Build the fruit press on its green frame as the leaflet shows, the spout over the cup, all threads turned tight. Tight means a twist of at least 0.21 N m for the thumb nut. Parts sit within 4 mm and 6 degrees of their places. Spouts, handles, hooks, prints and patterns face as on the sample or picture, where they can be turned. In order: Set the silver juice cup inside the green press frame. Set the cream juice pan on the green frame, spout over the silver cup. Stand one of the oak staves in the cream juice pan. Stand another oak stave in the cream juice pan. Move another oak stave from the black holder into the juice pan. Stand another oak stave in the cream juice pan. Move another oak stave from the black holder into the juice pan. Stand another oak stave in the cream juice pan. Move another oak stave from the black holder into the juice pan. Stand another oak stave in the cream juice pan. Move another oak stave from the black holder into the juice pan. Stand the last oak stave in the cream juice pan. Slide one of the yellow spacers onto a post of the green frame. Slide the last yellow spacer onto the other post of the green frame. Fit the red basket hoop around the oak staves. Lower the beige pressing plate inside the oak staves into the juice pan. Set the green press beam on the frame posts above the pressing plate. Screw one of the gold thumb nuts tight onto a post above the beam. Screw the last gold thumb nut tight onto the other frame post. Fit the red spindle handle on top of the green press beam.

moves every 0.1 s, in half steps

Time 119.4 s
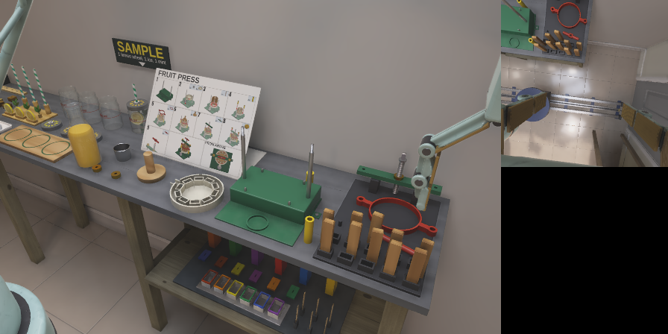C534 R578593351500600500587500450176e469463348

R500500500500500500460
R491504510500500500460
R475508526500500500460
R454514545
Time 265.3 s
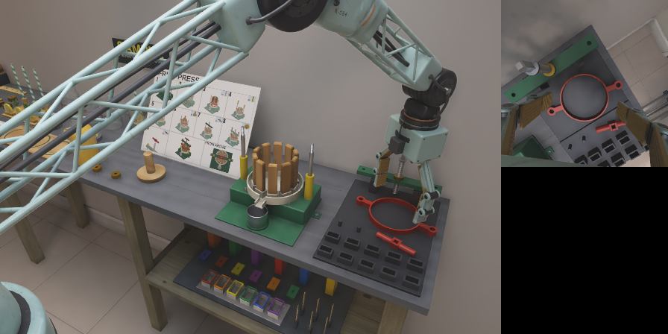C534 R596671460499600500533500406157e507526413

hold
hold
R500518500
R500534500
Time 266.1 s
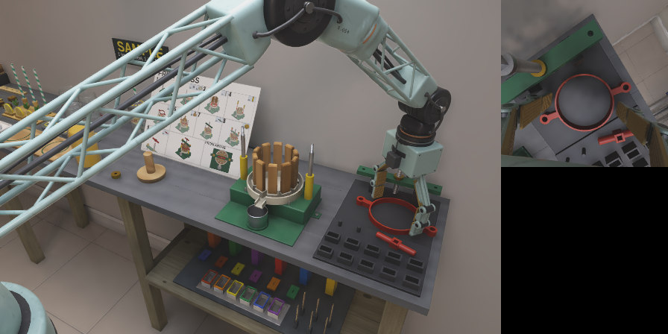C534 R596682460499600500533500406157e510531414

R500510500
hold
hold
R500500500500500500480
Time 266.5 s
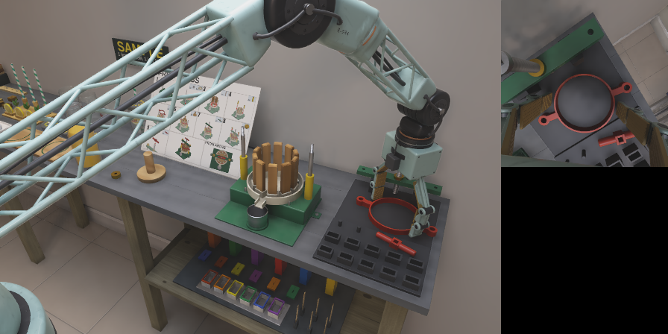C534 R596682460500600500533500406157e510532414

hold
R500500500
hold
hold
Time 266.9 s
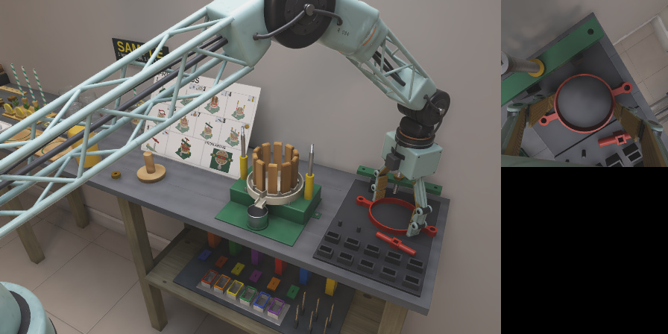C534 R596683460499600500533500406140e510532414

hold
R500500500500500500496
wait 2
R500478500
R500452500
R500422500
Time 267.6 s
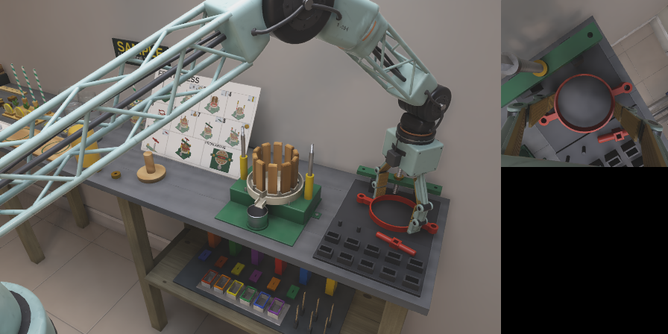C534 R596678460500600500533500406140e509529414

R500404500
R499392499
R500390500
R496392502499500501500
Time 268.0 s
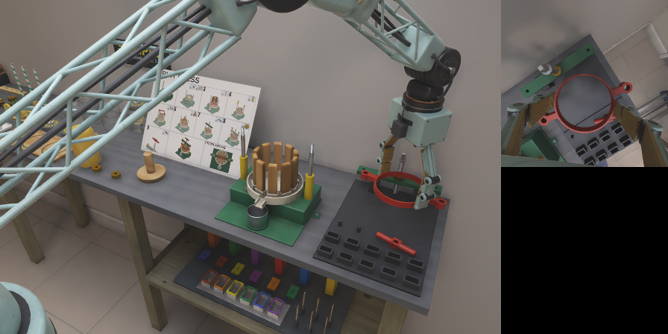C534 R596656460500600501533500406140e503517411

R487394502
R471400509499498501500
R453408514499496501500
R432424517499494501500
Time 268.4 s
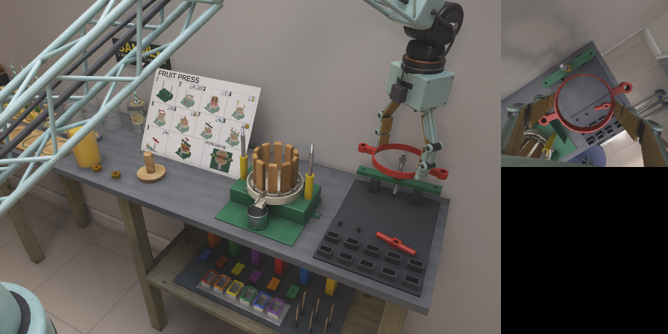C534 R590634462501600501534500406140e494503409

R416440519499494501500
R405460525499494501500
R399472525499494504500
R398478527499494504500
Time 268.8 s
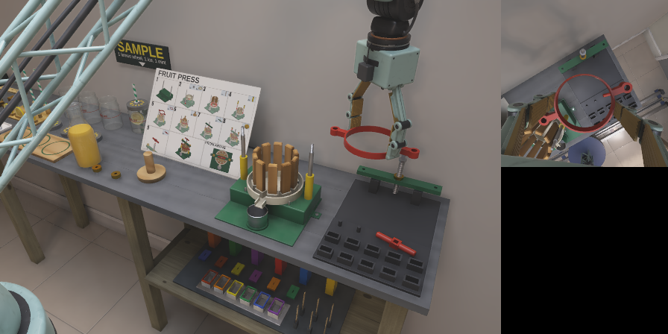C534 R570624466502600500539500408140e479488409

R397478526499494504500
R398478527499492504500
R397478526499492504500
R397480526499494504500
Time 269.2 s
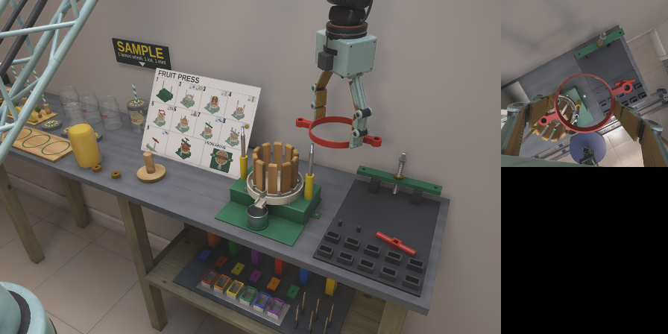C534 R548620472502600500543499410140e465477410

R395480527499494504500
R398480527499492504500
R399480525500492506500
R404492524500494506500
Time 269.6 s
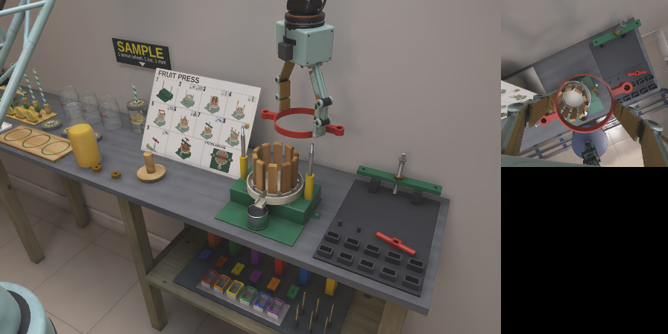C534 R526615478502600500548499412140e451468411

R413508522499494504500
R446526516
R476536506
R496530502
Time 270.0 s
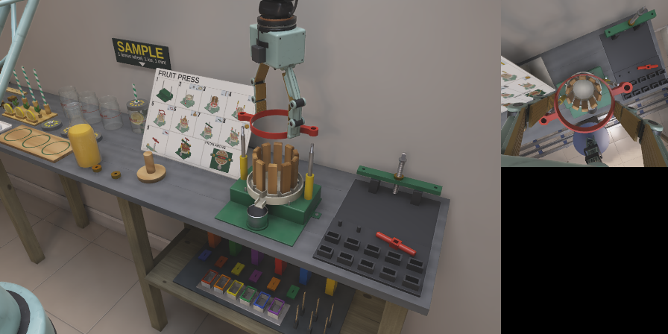C534 R513620481501600499550499414140e445466413

R501516501
hold
R500500500
hold
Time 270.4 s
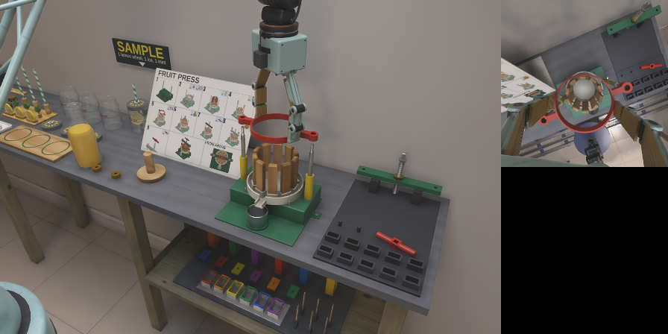C534 R513622481500600499550500414140e447467414

hold
R500510500
R500518500501498501500
R500520500
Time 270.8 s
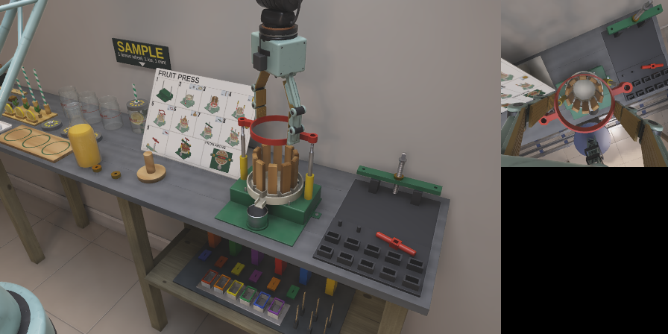C534 R513624481499600500551500414140e447468414

R500516500
R500524500
R500530500
R500528500
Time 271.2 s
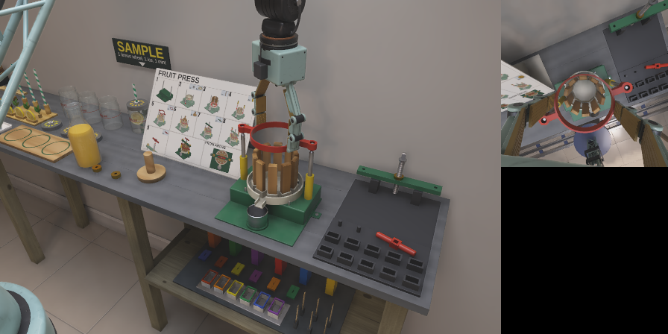C534 R513629481499600500551500414140e449470416

R500520500
R500520500
R500524500
R500530500
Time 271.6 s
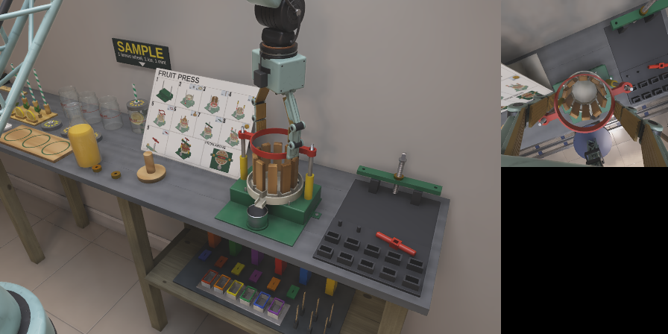C534 R513634481499600500551501414140e451472418

R500532500
R500526500
R499518499
R500520500
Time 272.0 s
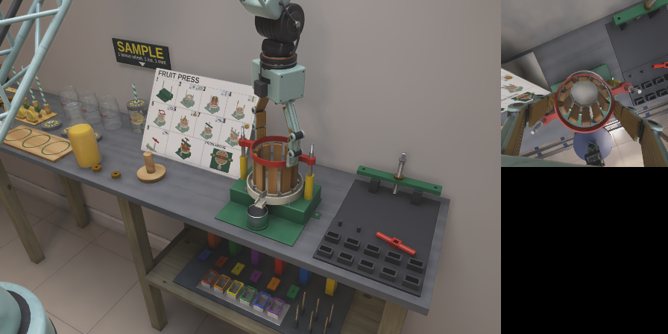C534 R513640481499600500551501414140e453475420

R500528500
R500536500
R500536500
R500530500501500499500
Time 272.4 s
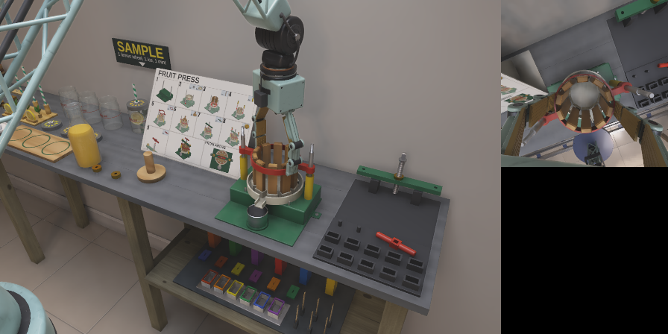C534 R513647481499600500551500414140e456478423

R499520499
R499510499
hold
hold
R500504500500500500515
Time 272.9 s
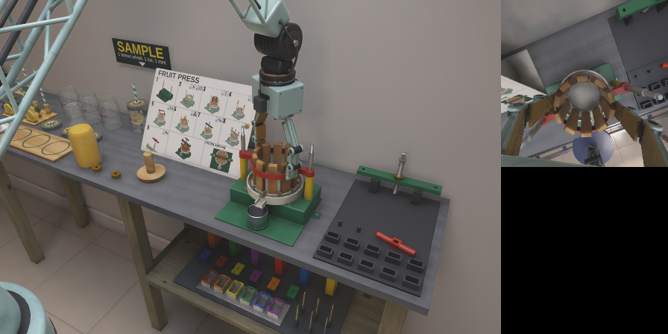C534 R513650481500600500551500414140e456479424

hold
hold
hold
hold
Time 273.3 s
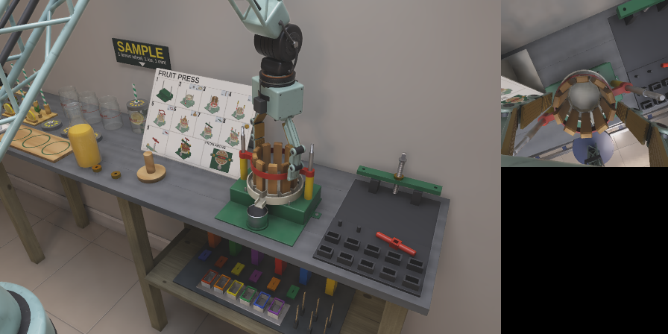C534 R513650481500600500551500414155e457479424

hold
hold
hold
R500478500
R500452500500500500460
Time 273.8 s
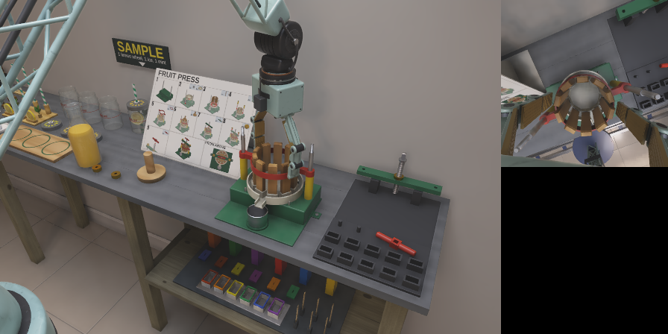C534 R513647481500600500551501414155e456478423

R500424500500500500460
R499408501499500501460
R489398503499500501460
R478400510500500500460
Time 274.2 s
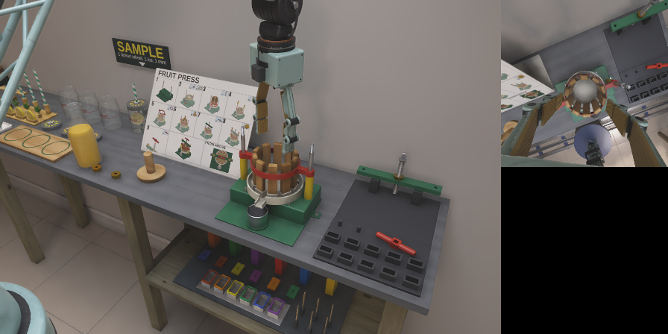C534 R511627481500600501551501414105e448470416

R453420520499500501460
R428444530499500501460
R411474536499500501460
R402498538
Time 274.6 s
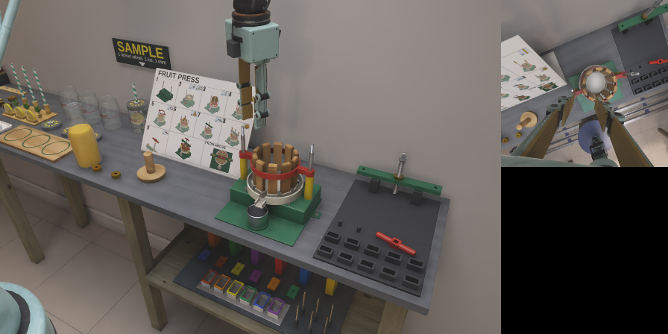C534 R495616488501600501551500414047e436462413

R400516540499500501500
R400524540
R402522538
R404524538
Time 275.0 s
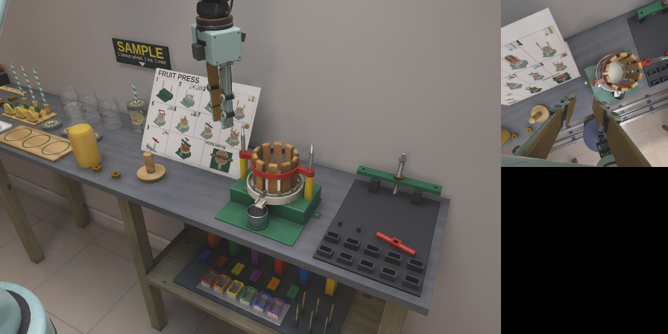C534 R474621496501600500551499414043e426461419

R402524538
R402524538
R403522539
R402524538
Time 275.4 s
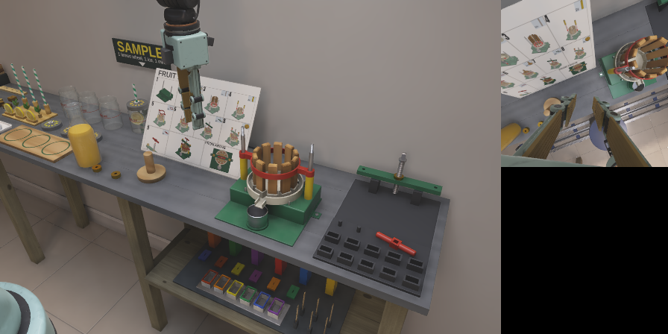C534 R453626505501600499551499414043e417462425

R402524538
R402524538
R402524538
R404526538
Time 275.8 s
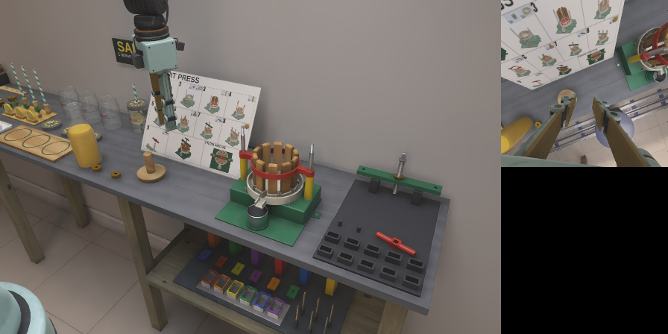C534 R432631513501600499551499414043e407464432

R407534538
R411544536
R431564529
R453576520
